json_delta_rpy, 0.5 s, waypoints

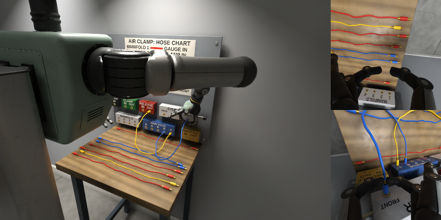R 595 -231 163, 8 34 -94, -1 94 34, 2, tips 0 -12 128, 23 89 140, 0 7 129, -23 90 140. L 382 224 148, 6 -7 -100, -1 100 -7, 16, tips 0 17 129, 23 -102 129, 0 -16 130, -23 -101 131. Base. Camera -295 -495 604, 85 37 -37, 41 -91 3

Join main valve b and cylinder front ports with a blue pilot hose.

{"right": {"position": {"x": 17.5, "y": 1.1, "z": 4.4}, "rotation": {"roll": 0.0, "pitch": 0.0, "yaw": 0.1}, "grip": 0.00, "thumb": {"thumb_x": 0.0, "thumb_y": 20.0, "thumb_z": -15.0}, "index": {"index_x": 0.0, "index_y": -3.6, "index_z": 2.0}, "middle": {"middle_x": 0.0, "middle_y": -29.0, "middle_z": -26.0}, "ring": {"ring_x": 0.0, "ring_y": -3.0, "ring_z": 2.0}}, "left": {"position": {"x": -0.8, "y": -0.1, "z": 0.3}, "grip": 0.12, "thumb": {"thumb_x": 0.0, "thumb_y": -0.1, "thumb_z": 0.0}, "index": {"index_x": 0.0, "index_y": -0.3, "index_z": -0.2}, "middle": {"middle_x": 0.0, "middle_y": -0.5, "middle_z": -0.2}, "ring": {"ring_x": 0.0, "ring_y": -2.7, "ring_z": -2.7}}, "base": {"forward": -0.3, "left": 0.0, "turn_left": 0.0}}
